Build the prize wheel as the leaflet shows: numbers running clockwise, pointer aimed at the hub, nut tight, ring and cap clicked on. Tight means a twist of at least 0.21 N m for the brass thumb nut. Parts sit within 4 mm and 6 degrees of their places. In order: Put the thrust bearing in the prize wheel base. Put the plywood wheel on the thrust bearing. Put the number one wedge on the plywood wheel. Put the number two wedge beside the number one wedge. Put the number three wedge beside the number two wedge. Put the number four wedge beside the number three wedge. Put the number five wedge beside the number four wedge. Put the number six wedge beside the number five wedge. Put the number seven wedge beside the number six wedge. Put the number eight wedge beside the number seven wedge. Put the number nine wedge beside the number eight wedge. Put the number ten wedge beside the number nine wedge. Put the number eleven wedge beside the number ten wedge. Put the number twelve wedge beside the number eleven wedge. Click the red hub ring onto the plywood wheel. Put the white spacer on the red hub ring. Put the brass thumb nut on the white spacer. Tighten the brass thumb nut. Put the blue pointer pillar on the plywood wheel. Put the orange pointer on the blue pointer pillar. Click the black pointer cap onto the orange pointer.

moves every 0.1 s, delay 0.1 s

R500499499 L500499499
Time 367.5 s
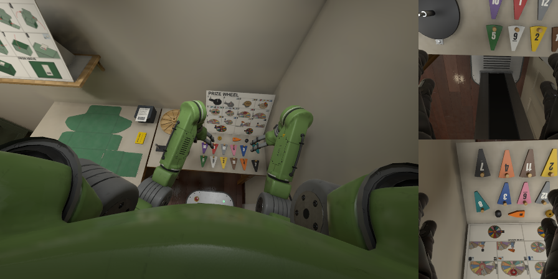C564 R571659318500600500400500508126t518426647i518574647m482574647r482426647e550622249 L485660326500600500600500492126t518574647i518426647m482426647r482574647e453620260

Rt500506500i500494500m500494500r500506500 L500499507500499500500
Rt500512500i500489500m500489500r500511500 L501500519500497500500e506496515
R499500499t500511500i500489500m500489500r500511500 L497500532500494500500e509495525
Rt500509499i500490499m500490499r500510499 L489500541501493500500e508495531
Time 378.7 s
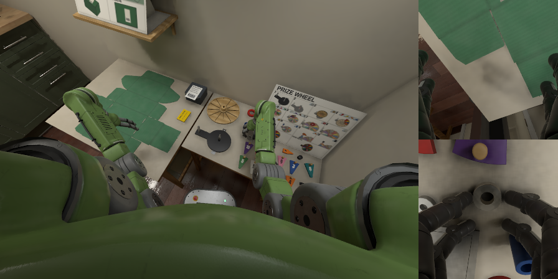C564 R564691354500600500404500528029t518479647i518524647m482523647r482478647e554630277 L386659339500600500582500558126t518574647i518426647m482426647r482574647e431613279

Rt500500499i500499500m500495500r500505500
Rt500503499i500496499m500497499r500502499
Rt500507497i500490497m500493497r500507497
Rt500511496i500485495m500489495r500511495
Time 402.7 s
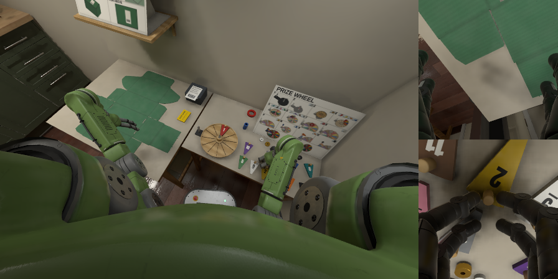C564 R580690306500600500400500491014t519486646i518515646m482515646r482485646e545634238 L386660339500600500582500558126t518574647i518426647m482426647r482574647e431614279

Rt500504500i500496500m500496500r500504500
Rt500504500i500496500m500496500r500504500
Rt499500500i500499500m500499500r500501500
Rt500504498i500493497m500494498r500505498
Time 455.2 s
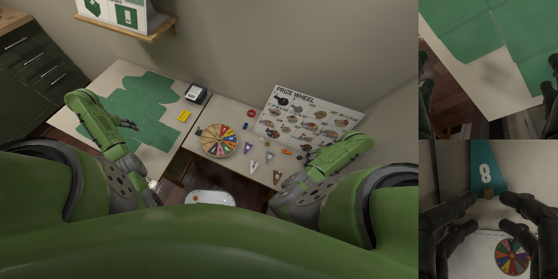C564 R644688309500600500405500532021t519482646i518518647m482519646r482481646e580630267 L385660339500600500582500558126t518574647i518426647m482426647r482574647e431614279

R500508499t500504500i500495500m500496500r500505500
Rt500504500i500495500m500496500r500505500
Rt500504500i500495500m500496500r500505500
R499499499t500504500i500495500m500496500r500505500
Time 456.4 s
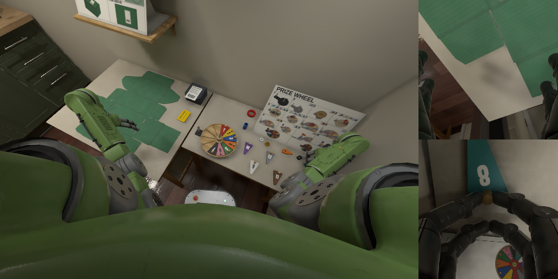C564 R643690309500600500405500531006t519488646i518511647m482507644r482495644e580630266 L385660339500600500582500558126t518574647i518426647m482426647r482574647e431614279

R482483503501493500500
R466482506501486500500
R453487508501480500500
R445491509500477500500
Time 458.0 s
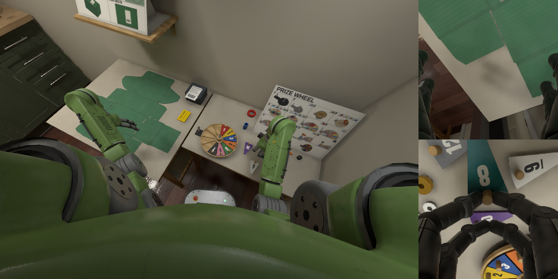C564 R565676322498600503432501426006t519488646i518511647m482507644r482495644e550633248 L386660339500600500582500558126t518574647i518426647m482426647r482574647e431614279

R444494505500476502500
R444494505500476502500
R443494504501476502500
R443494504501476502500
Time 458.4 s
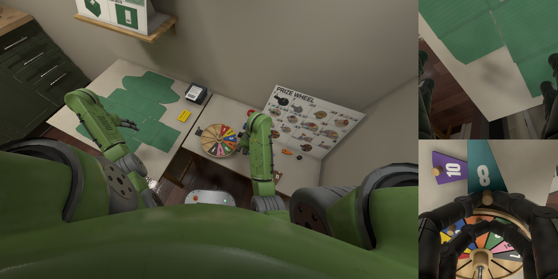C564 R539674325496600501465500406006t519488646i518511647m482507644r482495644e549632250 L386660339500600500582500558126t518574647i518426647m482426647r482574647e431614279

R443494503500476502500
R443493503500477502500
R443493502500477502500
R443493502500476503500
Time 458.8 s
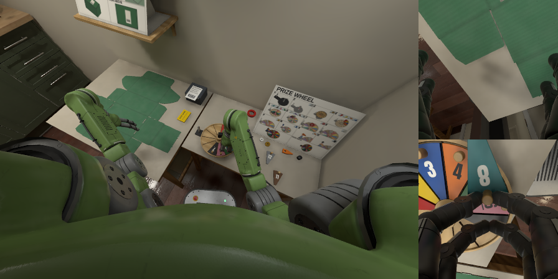C564 R515671326495600500497500400006t519488646i518511647m482507644r482495644e545630257 L386660339500600500582500558126t518574647i518426647m482426647r482574647e431614279

R444495502500476503500
R445501502500476502500
R449509501500478502500
R465518500500483502500
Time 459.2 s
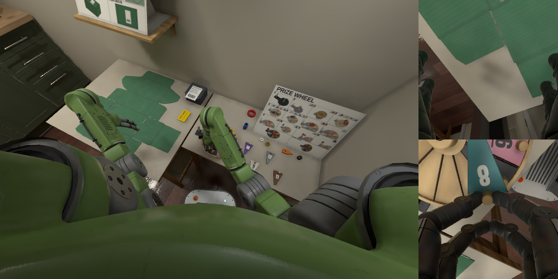C564 R493672327494600497530499405006t519488646i518511647m482507644r482495644e537629266 L386660339500600500582500558126t518574647i518426647m482426647r482574647e432614279

R484522499500488502500
R496516499
hold
hold
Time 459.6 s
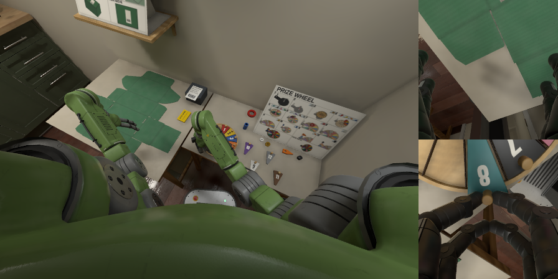C564 R489679327493600496540499408006t519488646i518511647m482507644r482495644e535630267 L386660339500600500582500558126t518574647i518426647m482426647r482574647e432614279

R500499499
R500500499
R500502500501501500500
R501504500500502500500
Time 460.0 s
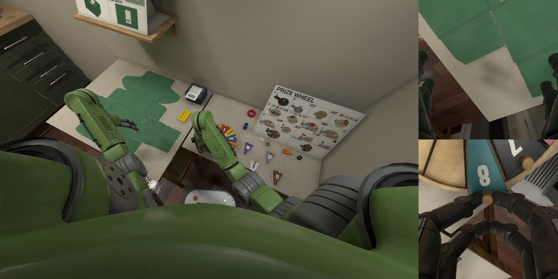C564 R488679327493600497540500408006t519488646i518511647m482507644r482495644e535630266 L386660339500600500582500558126t518574647i518426647m482426647r482574647e432614279

R503505501500502500500
R504505501
R505504502
R506502503501500499500
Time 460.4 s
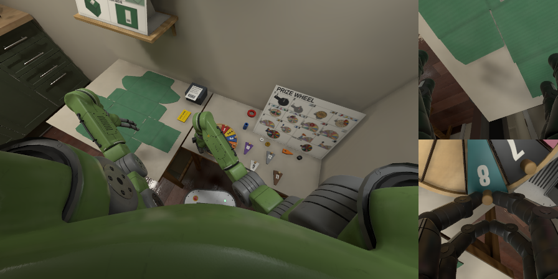C564 R489681328493600496538499407006t519488646i518511647m482507644r482495644e536631267 L386660339500600500582500558126t518574647i518426647m482426647r482574647e432614279

R505502502502500497500
R502504500503500496500
R500505498504500495500
R499505497504500495500
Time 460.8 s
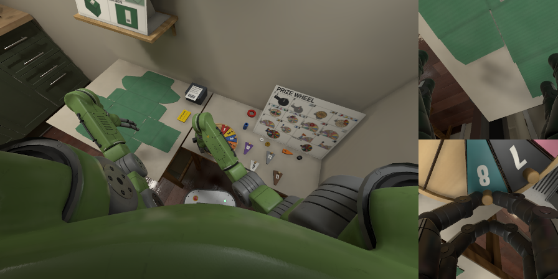C564 R490682329497600499538501408006t519488646i518511647m482507644r482495644e535631266 L386660339500600500582500558126t518574647i518426647m482426647r482574647e432614279

hold
R501501499501500499500
hold
hold
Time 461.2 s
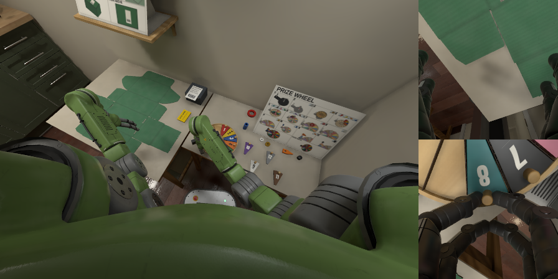C564 R490684329501600502538502408006t519488646i518511647m482507644r482495644e535631266 L386660339500600500582500558126t518574647i518426647m482426647r482574647e432614279

hold
R500499499
Rt500506498i500491497m500495498r500506498
R501500499t499500500i500499500m500499500r500501500
R501501499t500499500i500501500m500501500r500499500
Rt500499500i500501500m500501500r500498500
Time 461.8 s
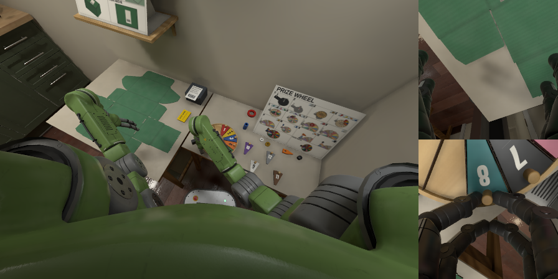C564 R490684329501600502538502408009t518487647i518512647m482508645r482495645e535631266 L386660339500600500582500558126t518574647i518426647m482426647r482574647e432614279

Rt500498499i500502499m500502499r500498499
Rt500497500i500503500m500503500r500497500
Rt500492500i500510500m500510501r500489501
R502497499500501500500i500512500m500511502r500487502
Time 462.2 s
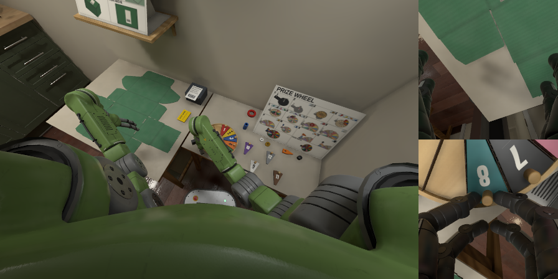C564 R490684329501600502538502408017t518483647i518516647m482512645r482490645e535632266 L386660339500600500582500558126t518574647i518426647m482426647r482574647e432614279

R505486499500504500500i500511500m500509502r500489502
R512476499500510500500i500504500m500506501r500493501
R530478498500521500500i500499500
R547487497499531500500
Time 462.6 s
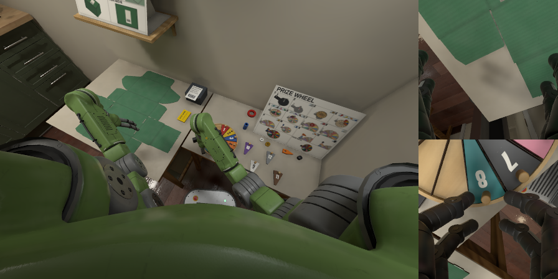C564 R494678329501600502529502404031t518478647i518525647m482521646r482479647e536631265 L386660339500600500582500558126t518574647i518426647m482426647r482574647e432614279

R557495495499536500500
R559499493499536500500
R559501491499536500500
R558501490499537499500
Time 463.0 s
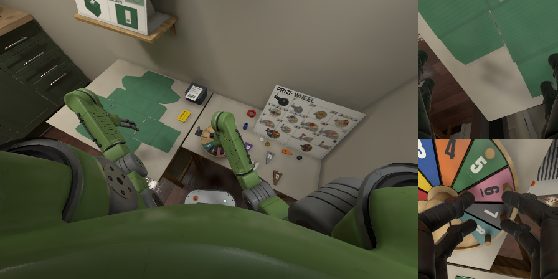C564 R519676326500600501473501404029t518478647i518523647m482522646r482478647e545632256 L386660339500600500582500558126t518574647i518426647m482426647r482574647e431614279

R557502488499537499500
R558502486500537499500
R558502485500536500500
R557502483500536500500
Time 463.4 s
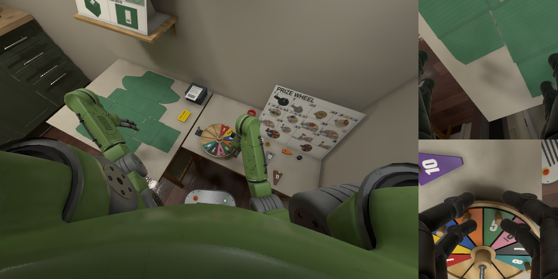C564 R542676321500600500429500430029t518478647i518523647m482522646r482478647e549634247 L386660339500600500582500558126t518574647i518426647m482426647r482574647e431614279

R555505481499536499500
R550509481499534499500
R537516485500526499500
R522518491500517499500
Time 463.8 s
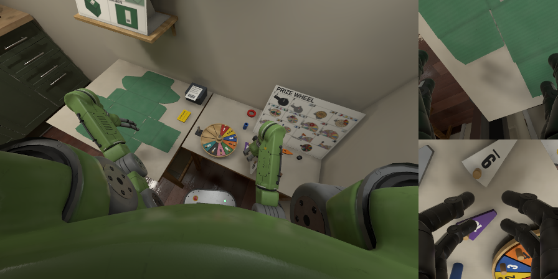C564 R560679315499600500406499465029t518478647i518523647m482522646r482478647e549635242 L385660339500600500582500558126t518574647i518426647m482426647r482574647e431614279

R510512496500509499500
R503505498
hold
hold
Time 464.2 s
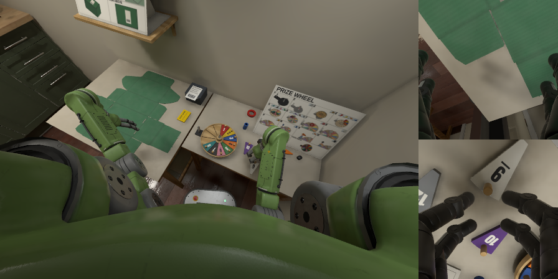C564 R564683313500600500403500476029t518478647i518523647m482522646r482478647e548636240 L385660339500600500582500558126t518574647i518426647m482426647r482574647e431614279

R501507499t500504500i500496500m500497500r500504500
R501515500t500505500i500495500m500495500r500505500
R501517500t500505500i500495500r500505500
R500514499t500505500i500495500m500495500r500505500
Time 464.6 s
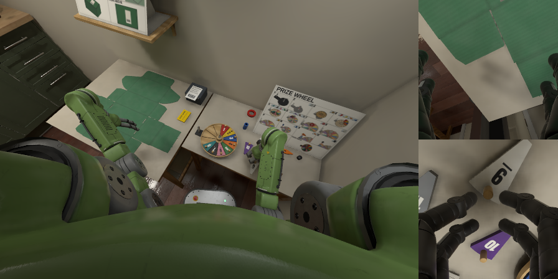C564 R564688314500600500403500476020t518483647i518519647m482518646r482482647e548637239 L386660339500600500582500558126t518574647i518426647m482426647r482574647e431614279

R500508499t500505500i500495500m500495500r500505500
Rt500505500i500495500m500495500r500505500
Rt500505500i500495500m500495500r500505500
Rt500501500i500498500m500498500r500502500
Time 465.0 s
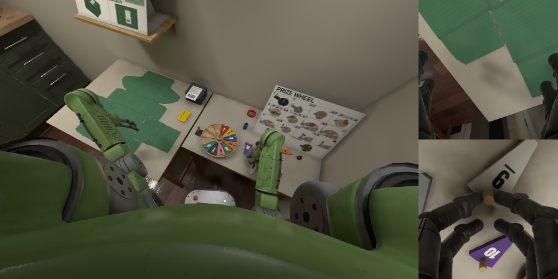C564 R564690314500600500403500476010t518488647i518514647m482513647r482488647e548638239 L386660339500600500582500558126t518574647i518426647m482426647r482574647e431614279

Rt500504498i500493497m500495498r500506497
Rt500508496i500487494m500490495r500511495
Rt500511494i500483492m500486493r500514493
Rt500511495
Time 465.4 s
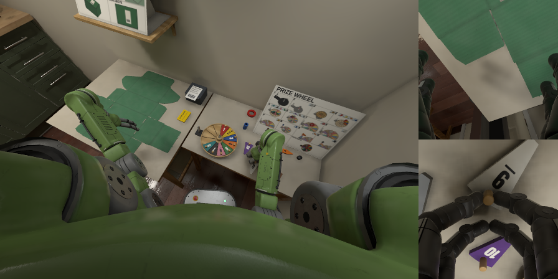C564 R564690314500600500403500476007t518489646i518512646m482507644r482495644e548638239 L386660339500600500582500558126t518574647i518426647m482426647r482574647e431614279

Rt500511495m500490496r500510496
hold
R500497499
R499486499
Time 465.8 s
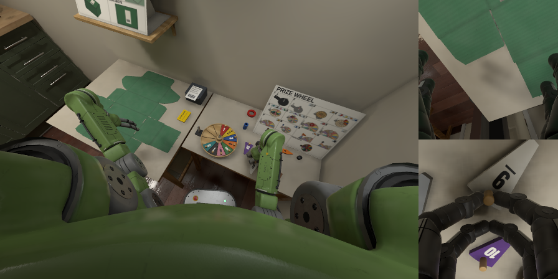C564 R564690314500600500403500476007t518489646i518512646m482506644r482495644e548638239 L386660339500600500582500558126t518574647i518426647m482426647r482574647e431614279

R496473501500498500500
R484464504500486499500
R470464508501473499500
R457474513501464500500
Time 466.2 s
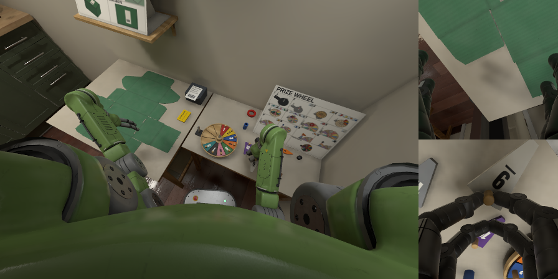C564 R557677316501600501409502458007t518490646i518512646m482506644r482495644e549635241 L385660339500600500582500558126t518574647i518426647m482426647r482574647e431614279

R449486516501461501500
R445495516501459501500
R445498516501459501500
R445498516502459501500
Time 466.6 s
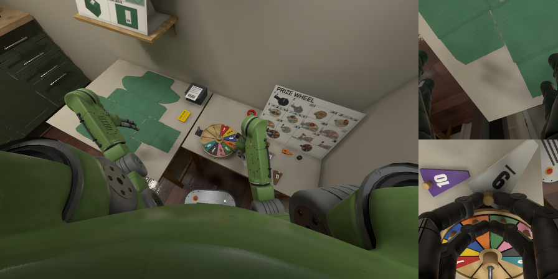C564 R536673323500600503446502416007t518490646i518512646m482506644r482495644e549633248 L386660339500600500582500558126t518574647i518426647m482426647r482574647e431614279

R446498516502460502500
R446499517501460502500
R446499517501459502500
R445498517501459503500
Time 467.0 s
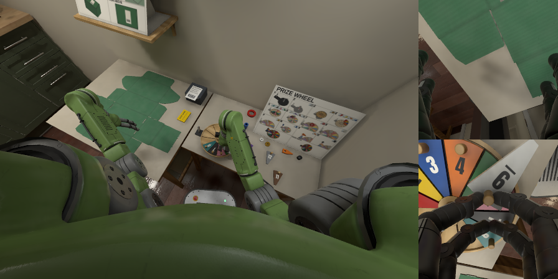C564 R513673330498600503501503400007t518490646i518512646m482506644r482495644e543631260 L386660339500600500582500558126t518574647i518426647m482426647r482574647e431614279

R446499517501460503500
R447501517501460503500
R450505515501462503500
R463511511501470503500
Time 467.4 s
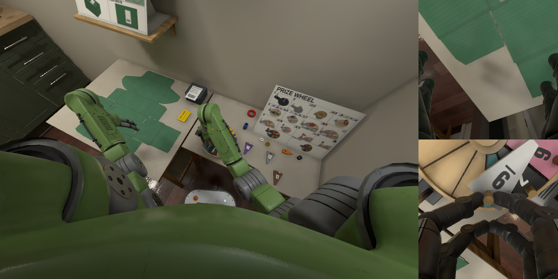C564 R491674337494600500555504416007t518490646i518512646m482506644r482495644e534627272 L386660339500600500582500558126t518574647i518426647m482426647r482574647e432614279

R478516506501479503500
R491512503501490502500
R498505501
hold
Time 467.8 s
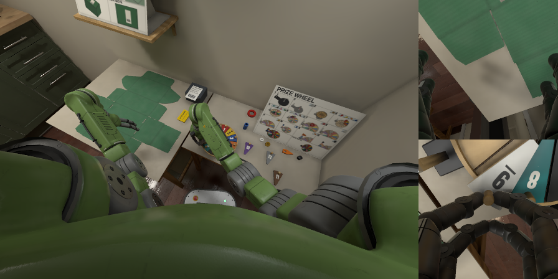C564 R485678339492600499569505428007t518490646i518512646m482506644r482495644e531627274 L386660339500600500582500558126t518574647i518426647m482426647r482574647e432614279

hold
hold
hold
R502500499
hold
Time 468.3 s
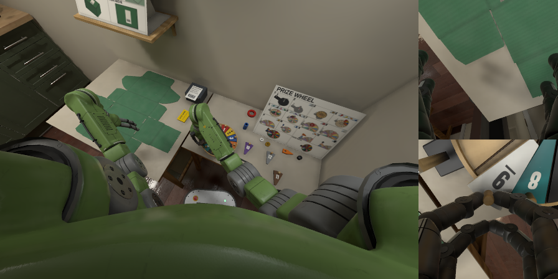C564 R485679339492600500569506428007t518490646i518512646m482506644r482495644e531627274 L386660339500600500582500558126t518574647i518426647m482426647r482574647e432614279

hold
R501499499500499500500
hold
hold
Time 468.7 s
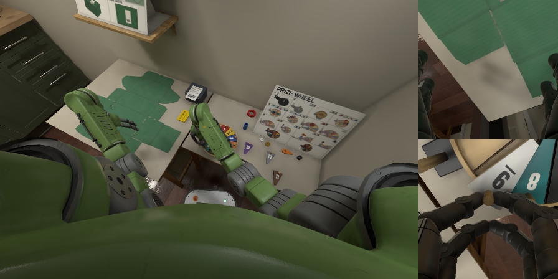C564 R485679339492600500570505429007t518490646i518512646m482506644r482495644e531627274 L386660339500600500582500558126t518574647i518426647m482426647r482574647e432614279

R502502499500498500500
R503504499500497500500
R503506499
R504505499500499500500
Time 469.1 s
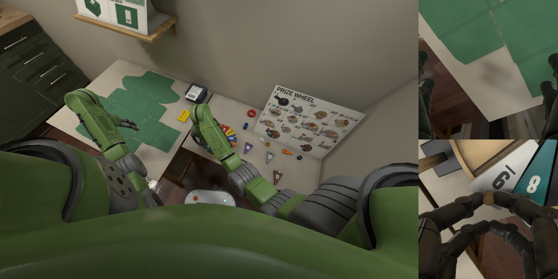C564 R486680339492600499572505431007t518490646i518512646m482506644r482495644e532628274 L386660339500600500582500558126t518574647i518426647m482426647r482574647e432614279

R506504499
R507502499501500499500
R506502499501500497500
R502503500501500496500
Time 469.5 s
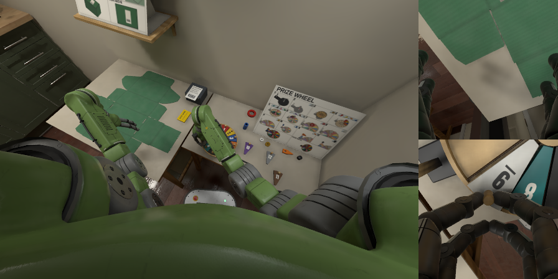C564 R488682339494600500572504431007t518489646i518512646m482506644r482495644e532628273 L386660339500600500582500558126t518574647i518426647m482426647r482574647e432614279

R500504500501500494500
R499504499501500493500
hold
R500500499
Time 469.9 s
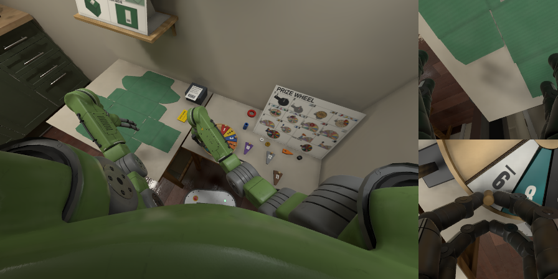C564 R488684339502600501572499431007t518489646i518512646m482506644r482495644e530628274 L386660339500600500582500558126t518574647i518426647m482426647r482574647e432614279

hold
hold
R501500499t500505498i500491497m500495498r500505498
R500501499t500499500i500499500m500499500r500501500
